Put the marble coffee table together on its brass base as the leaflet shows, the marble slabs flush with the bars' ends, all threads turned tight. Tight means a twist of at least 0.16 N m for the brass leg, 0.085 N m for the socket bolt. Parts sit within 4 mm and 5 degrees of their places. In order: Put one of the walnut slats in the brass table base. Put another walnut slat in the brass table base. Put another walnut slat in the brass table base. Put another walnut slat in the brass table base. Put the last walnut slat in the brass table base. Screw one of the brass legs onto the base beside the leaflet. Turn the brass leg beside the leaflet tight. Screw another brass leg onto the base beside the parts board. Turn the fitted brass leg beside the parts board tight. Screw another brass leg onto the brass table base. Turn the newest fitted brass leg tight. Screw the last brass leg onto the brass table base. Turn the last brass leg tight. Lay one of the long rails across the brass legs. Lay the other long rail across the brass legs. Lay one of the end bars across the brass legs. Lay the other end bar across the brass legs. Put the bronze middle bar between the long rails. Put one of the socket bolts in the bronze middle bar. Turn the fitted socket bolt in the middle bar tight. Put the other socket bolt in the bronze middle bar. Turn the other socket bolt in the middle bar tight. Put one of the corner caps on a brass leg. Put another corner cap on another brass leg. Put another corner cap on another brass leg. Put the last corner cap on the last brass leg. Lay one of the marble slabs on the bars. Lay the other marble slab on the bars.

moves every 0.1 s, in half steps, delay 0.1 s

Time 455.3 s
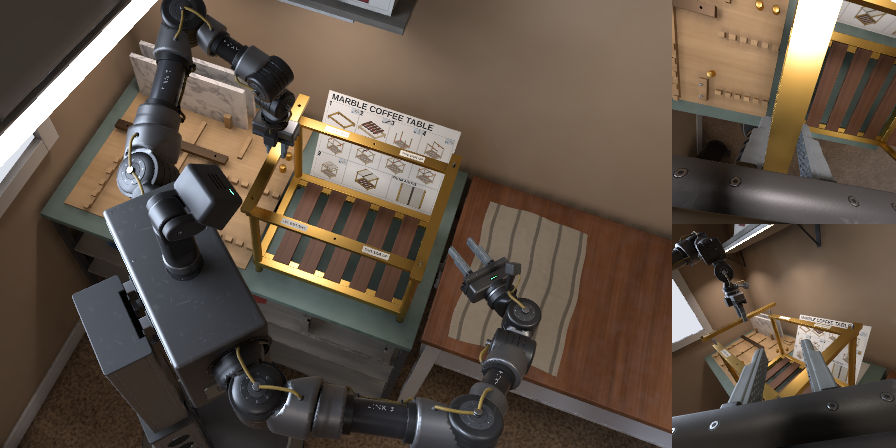C561 R588834423452514587588501548039e575803313 L481867505500600499594500465030e430778531

hold
L501506498
L499514497
L498518499
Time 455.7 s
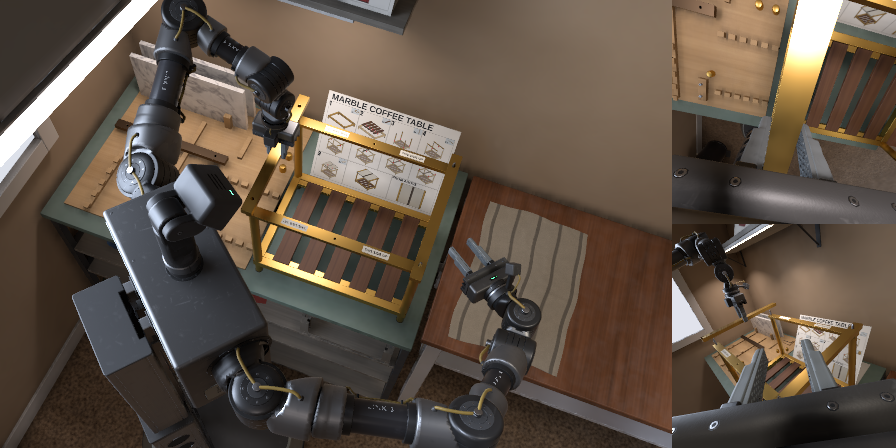C561 R588834423452514587588501548039e575803313 L481868505500600500594500465030e430779532

L498518499
L500526500
L499534497
L499530497
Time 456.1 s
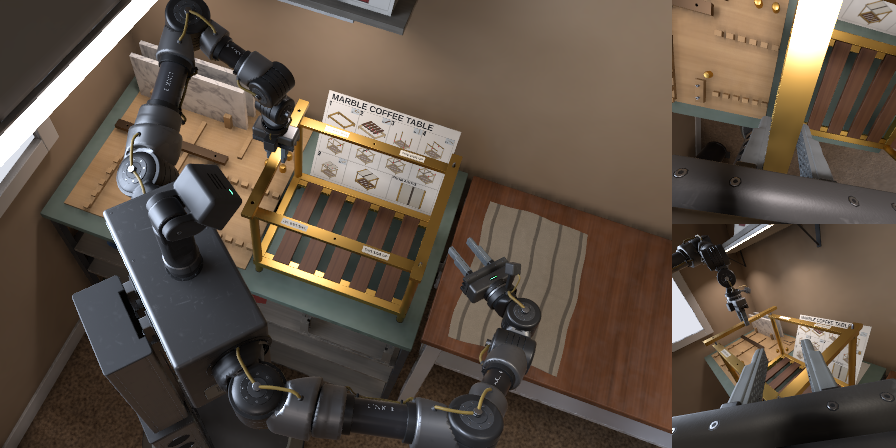C561 R588834423452514587588501548039e575803313 L481874505500600500594500465030e431783532

L499522497
L501510498
hold
hold
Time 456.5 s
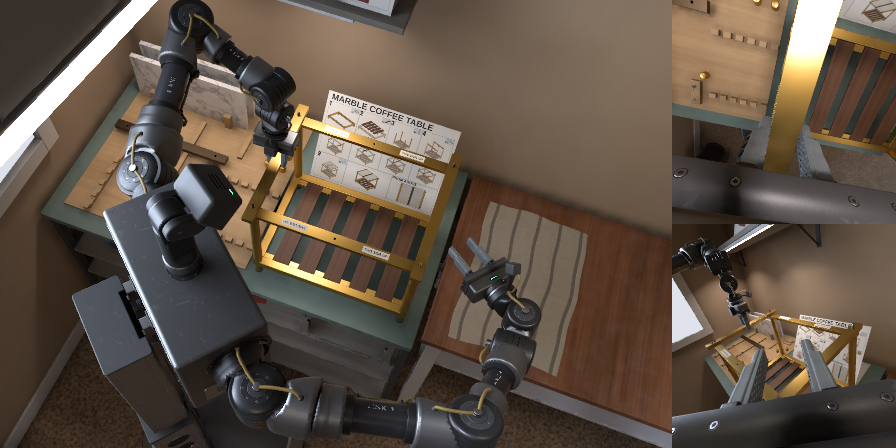C561 R588834423452514587588501548039e575803313 L481877505500600500594500465030e432784533

hold
L500504500500500500511
hold
hold
hold
